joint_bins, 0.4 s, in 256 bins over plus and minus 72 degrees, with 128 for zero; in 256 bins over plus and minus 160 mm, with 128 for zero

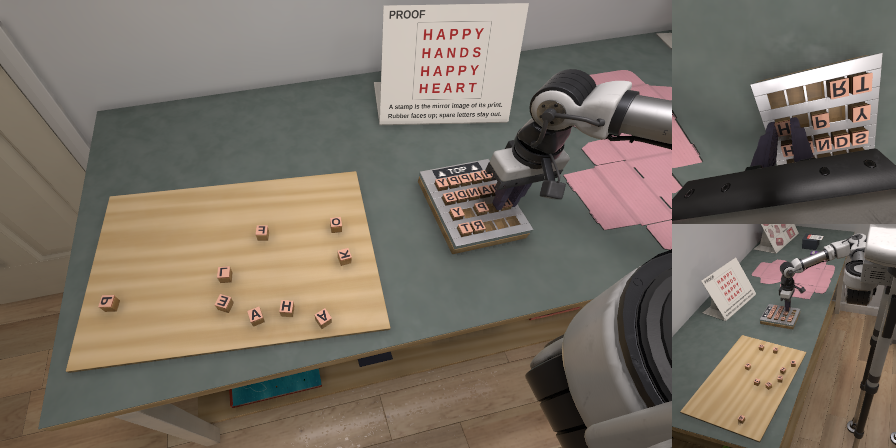R joints 88 98 -103 122 -91 75 -147, 595 -201 48, 0 -2 -100, 0 100 -2, 19. Torso joints 662. Base. Camera 244 208 612, 55 -13 -83, -24 -97 0

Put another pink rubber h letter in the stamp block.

128 128 128 128 128 128 128 78 128 128 128 128
